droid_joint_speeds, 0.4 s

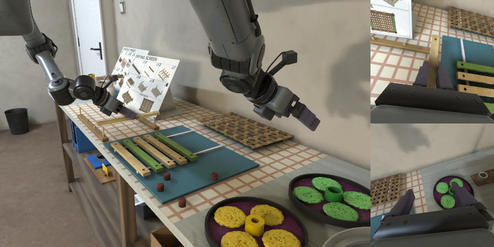R joints 89 69 -124 106 -3 -37 -74, 599 -396 209, 82 -6 -57, -8 -100 0, 94. L joints 22 49 -94 118 67 -54 -145, 395 206 83, 79 5 -62, 6 -100 1, 23. Torso joints 512. Base. Camera 50 -813 418, 48 81 -33, 86 -50 0

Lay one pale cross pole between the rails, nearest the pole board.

[0.00, 0.00, 0.00, 0.00, 0.00, 0.00, 0.00, 0.00, -0.02, -0.04, 0.00, -0.08, 0.03, 0.02, 0.00, 1.00, 0.000, 0.000, 0.000, 0.000]
